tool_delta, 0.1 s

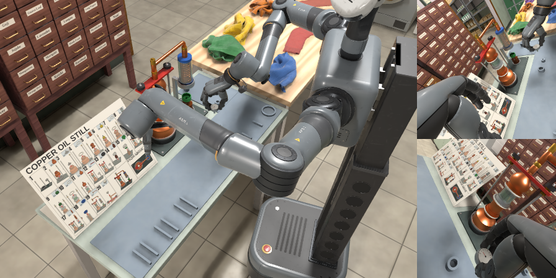R 20 1004 1071, 0 100 0, -100 0 9, 23, tips 16 25 123, 25 65 124, 6 64 124, -14 42 57. L -187 839 745, 0 100 0, 29 0 -96, 56, tips 17 -11 124, 27 -83 125, 6 -83 125, -13 -40 67. Base. Camera 1956, 0 74 67, 100 0 0

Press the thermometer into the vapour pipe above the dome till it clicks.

R510526455500500500485t505538484i498481493m500480491r500500500 L500500500t500500500i500500500m500500500r500500499 B500500500
